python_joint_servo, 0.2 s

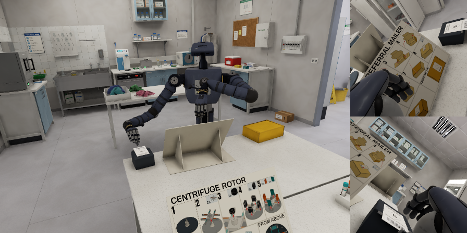R joints 13 35 10 73 114 -52 -83, 612 -386 103, 63 43 -64, 53 36 76, 28, tips 15 25 124, 21 68 126, 4 68 126, -13 69 122, -27 71 109. L joints 81 22 -74 125 51 -103 83, 440 0 243, 0 0 -100, -99 16 0, 39, tips 15 -20 124, 21 -74 125, 4 -74 125, -13 -74 122, -27 -76 109. Torso joints 723. Base. Camera 1812 137 726, -92 -20 -34, -20 98 -5
right.servo_j([0.224, 0.612, 0.167, 1.271, 1.995, -0.913, -1.448])
right.gripper.move(0.028)
right.move_thumb(0.015, 0.025, 0.124)
right.move_index(0.021, 0.068, 0.126)
right.move_middle(0.004, 0.068, 0.126)
right.move_ring(-0.013, 0.069, 0.122)
right.move_little(-0.027, 0.071, 0.109)
left.servo_j([1.406, 0.379, -1.295, 2.177, 0.898, -1.806, 1.449])
left.gripper.move(0.039)
left.move_thumb(0.015, -0.020, 0.124)
left.move_index(0.021, -0.074, 0.125)
left.move_middle(0.004, -0.074, 0.125)
left.move_ring(-0.013, -0.074, 0.122)
left.move_little(-0.027, -0.076, 0.109)
torso.move(0.723)
base.move(0.000, 0.000, 0.000)

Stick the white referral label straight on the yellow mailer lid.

right.servo_j([0.229, 0.604, 0.166, 1.265, 1.992, -0.908, -1.457])
right.move_ring(-0.013, 0.068, 0.122)
